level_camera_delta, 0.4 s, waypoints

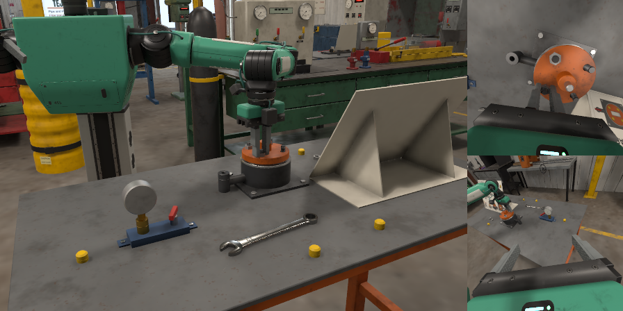R -543 90 903, 75 53 -40, -50 4 -87, 110. L 61 323 911, 0 100 -1, 86 1 52, 18. Base. Camera 426, -1 35 94, 100 2 0

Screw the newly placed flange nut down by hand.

R500500500500500500500 L500500500499500499515 B500500500
